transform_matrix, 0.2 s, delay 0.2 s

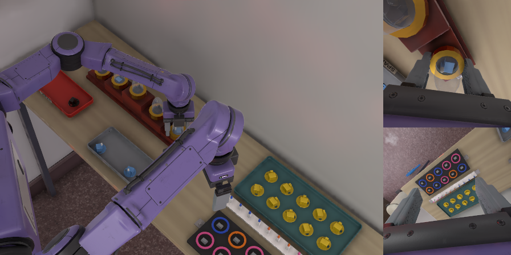R 520 -212 415, 0 0 -100, 0 100 0, 94. L 600 200 51, 0 0 -100, 96 -27 0, 55. Base. Camera 260 -685 1323, 24 55 -80, 94 -35 5
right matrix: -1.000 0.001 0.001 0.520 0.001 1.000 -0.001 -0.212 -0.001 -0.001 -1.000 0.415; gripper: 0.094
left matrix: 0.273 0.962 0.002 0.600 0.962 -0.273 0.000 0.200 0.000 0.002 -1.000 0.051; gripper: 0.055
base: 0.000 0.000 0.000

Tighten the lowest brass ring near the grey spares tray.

right matrix: -1.000 0.002 0.002 0.520 0.002 1.000 -0.001 -0.213 -0.002 -0.001 -1.000 0.415
left matrix: 0.965 0.261 0.000 0.599 0.261 -0.965 -0.002 0.199 0.000 0.002 -1.000 0.050; gripper: 0.045
